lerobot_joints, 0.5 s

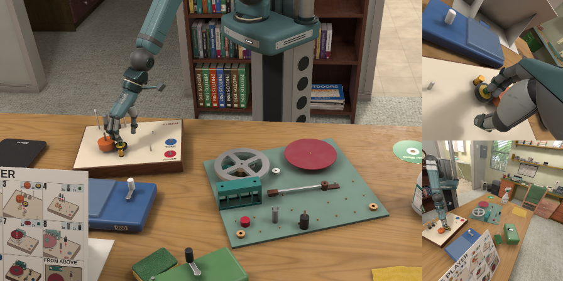R joints -14 53 84 2 1, 718 186 87, 6 2 -100, 97 24 6, 44, tips 15 17 125, 23 76 124, 7 76 126. Torso joints 624. Base. Camera 1189 1406 924, -45 -69 -57, -81 58 -6
{"j1.pos": -14.5, "j2.pos": 53.0, "j3.pos": 84.4, "j4.pos": 2.4, "j5.pos": 0.7, "grip.pos": 46, "thumb_x.pos": 15.1, "thumb_y.pos": 16.8, "thumb_z.pos": 124.8, "index_x.pos": 23.1, "index_y.pos": 75.7, "index_z.pos": 123.8, "middle_x.pos": 6.8, "middle_y.pos": 76.2, "middle_z.pos": 125.6, "t1.pos": 623.9, "forward.pos": 0.0, "left.pos": 0.0, "turn_left.pos": 0.0}

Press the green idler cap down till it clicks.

{"j1.pos": -14.7, "j2.pos": 52.7, "j3.pos": 79.8, "j4.pos": 10.4, "j5.pos": 0.2, "grip.pos": 32, "thumb_x.pos": 15.1, "thumb_y.pos": 26.8, "thumb_z.pos": 124.3, "index_x.pos": 23.9, "index_y.pos": 68.4, "index_z.pos": 125.9, "middle_x.pos": 6.8, "middle_y.pos": 66.2, "middle_z.pos": 125.1, "t1.pos": 623.0, "forward.pos": 0.0, "left.pos": 0.0, "turn_left.pos": 0.0}
